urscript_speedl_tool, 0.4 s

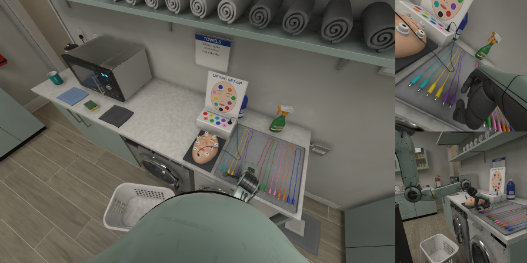R 252 871 350, 1 100 4, 53 -4 85, 9, tips 22 36 129, 23 77 130, 8 52 89, -13 49 80. Base. Camera 911, 0 80 61, 100 0 0

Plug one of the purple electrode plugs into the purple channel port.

speedl(in_tool([0.014, -0.003, 0.060, 0.00, 0.00, 0.00]), a=5)
rq_move(219)
set_thumb([0.000, -0.003, 0.000])
set_index([0.000, 0.004, 0.002])
set_middle([0.000, 0.000, 0.000])
set_ring([0.000, 0.000, 0.000])
set_base([0.000, 0.000, 0.000])
